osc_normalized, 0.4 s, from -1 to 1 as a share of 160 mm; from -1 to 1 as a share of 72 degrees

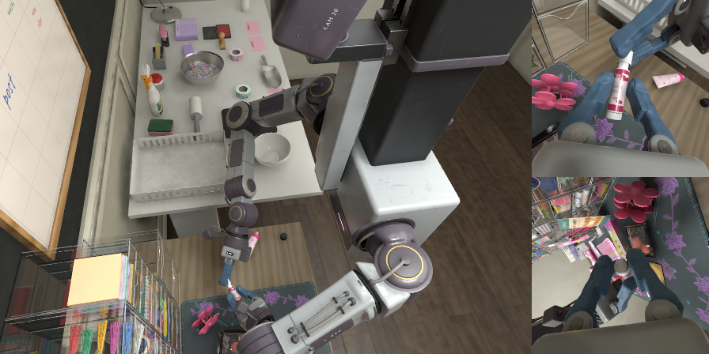R 345 70 141, 37 73 -58, -24 -53 -82, 14. L 322 113 131, 47 -80 -37, -86 -50 0, 14. Base. Camera 316 394 1049, -12 -57 -81, -99 16 3

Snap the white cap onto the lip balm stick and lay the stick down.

[-0.010, 0.019, -0.010, 0.000, 0.000, 0.000, 1.00, 0.010, -0.017, 0.006, 0.000, 0.000, 0.000, 1.00, 0.000, 0.000, 0.000]
